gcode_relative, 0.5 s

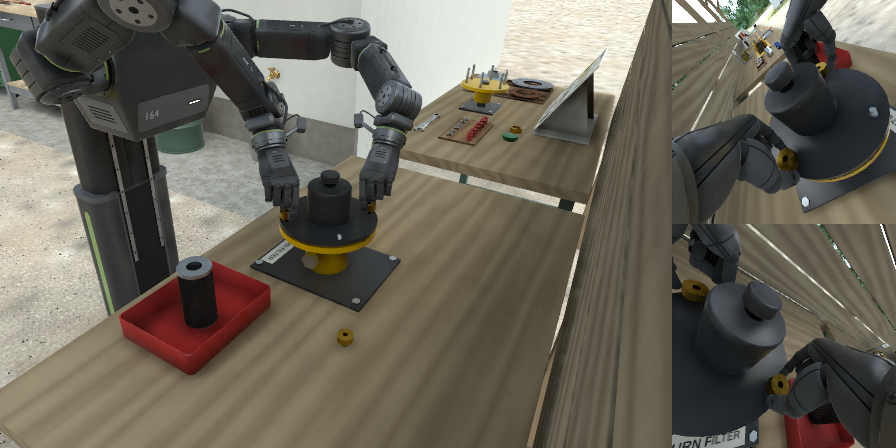R 451 -53 137, 0 0 -100, 83 -56 0, 15, tips 13 20 104, 13 59 105, 5 38 53, -8 35 47, -18 35 43. L 564 65 135, 0 2 -100, -13 99 2, 15, tips 11 -22 104, 12 -61 105, 5 -38 53, -8 -34 48, -18 -34 43. Base. Camera 906 -681 572, -42 75 -51, 86 51 4

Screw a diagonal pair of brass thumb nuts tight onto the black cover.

T1 G91 G1 X0.1 Y-0.4 Z-0.5 A0.2 B0.2 C45.6 S18.5
T1 M100 (thumb) 0.2 -4.2 0.3
T1 M100 (index) -0.2 1.4 0.2
T1 M100 (middle) 0.0 -1.0 5.7
T1 M100 (ring) 0.1 0.2 3.8
T1 M100 (little) -0.3 -1.0 3.0
T2 G91 G1 X-0.9 Y-1.3 Z-0.3 A0.0 B-0.2 C45.5 S17.5
T2 M100 (thumb) 0.1 2.8 0.1
T2 M100 (middle) 0.0 0.0 2.4
T2 M100 (ring) 0.0 -0.1 1.3
T2 M100 (little) 0.2 -0.2 2.1
